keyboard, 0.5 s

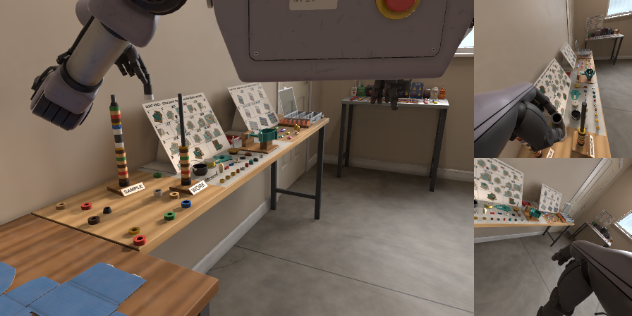R 409 140 934, 0 100 0, 0 0 100, 96, tips 15 -12 123, 26 105 124, 5 106 125, -16 106 122, -40 102 103. L -278 71 1029, 40 91 1, 12 -4 -99, 6, tips 15 -32 124, 22 -61 125, 5 -45 63, -12 -43 56, -28 -40 51. Base. Camera 445, -1 30 95, 100 2 0

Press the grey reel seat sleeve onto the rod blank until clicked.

L> d70 r15 w44 q2 x6
